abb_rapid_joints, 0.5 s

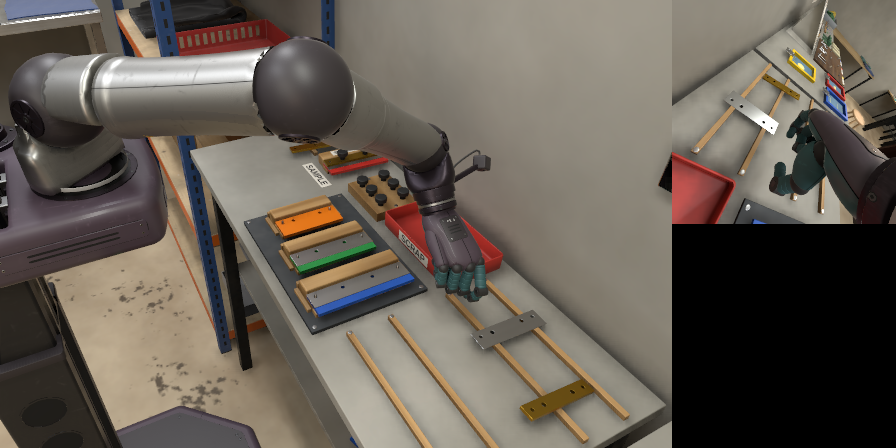R joints 51 78 54 88 74 -78 -48, 545 -243 922, -1 0 -100, -2 -100 0, 26, tips 16 18 106, 16 75 108, 7 43 74, -10 40 66, -22 39 59. Torso joints 838. Base. Camera 76 -731 1552, 36 71 -61, 89 -46 0
MoveAbsJ [50.7,77.8,54.2,87.7,74.3,-78.1,-47.9], vmax, fine, tool0;
g_MoveTo 25.9;
Set_thumb [16.0,18.2,106.2];
Set_index [16.3,74.9,107.7];
Set_middle [6.6,43.3,73.7];
Set_ring [-9.8,40.2,66.1];
Set_little [-21.6,38.9,59.4];
Set_torso [838.0];
Set_base [0.0,0.0,0.0];

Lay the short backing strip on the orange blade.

MoveAbsJ [45.7,86.1,51.5,64.0,74.6,-71.8,-61.1], vmax, fine, tool0;
g_MoveTo 25.6;
Set_thumb [15.9,18.2,106.2];
Set_index [16.2,75.0,107.7];
Set_middle [6.6,43.5,72.9];
Set_ring [-9.9,40.9,65.4];
Set_little [-21.4,38.9,59.5];
